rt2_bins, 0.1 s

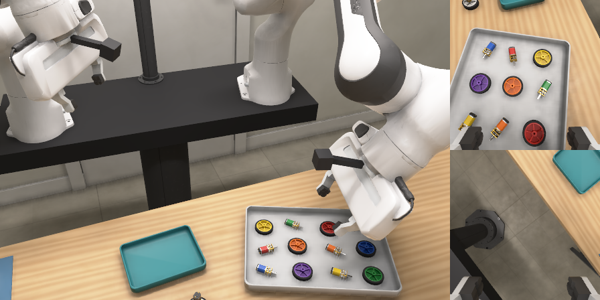R 500 -181 228, 11 24 -96, 82 -56 -5, 80. L 760 196 77, -11 -61 -79, -98 17 0, 80. Camera 1208 -126 596, -77 22 -60, 28 96 0

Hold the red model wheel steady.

0 128 128 128 128 128 128 0 128 128 128 128 128 128 0
